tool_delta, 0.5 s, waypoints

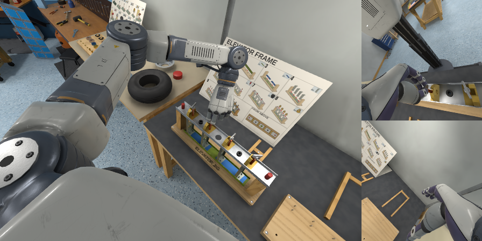R 580 147 -54, 0 100 0, 56 0 83, 96, tips 15 -12 123, 21 106 124, 4 106 125, -13 107 122, -28 104 102. L 122 475 380, 1 100 0, 34 -1 94, 0, tips 17 -40 124, 23 -57 125, 6 -53 123, -10 -42 57, -22 -41 51. Base. Camera 704, 0 79 62, 100 0 0

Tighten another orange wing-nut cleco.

R499500500500500500500 L499499500501501577513t499509500i501492500m500492501r501501501l501500500 B500500500
